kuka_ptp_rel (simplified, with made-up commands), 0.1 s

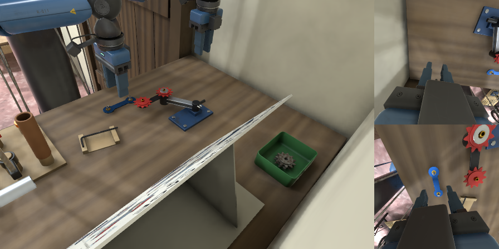R joints -56 -1 99 0 -99 -35, 279 74 886, 0 -1 -100, 100 1 0, 50. L joints 33 -10 118 0 -108 -33, 320 372 935, 0 0 -100, 0 -100 0, 26. Torso joints 797. Base. Camera 808 -184 1276, -51 53 -68, 68 73 6

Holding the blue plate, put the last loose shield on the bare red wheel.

R: PTP_REL {A1 -0.08, A2 0.00, A3 -0.83, A4 0.00, A5 0.81, A6 0.07}
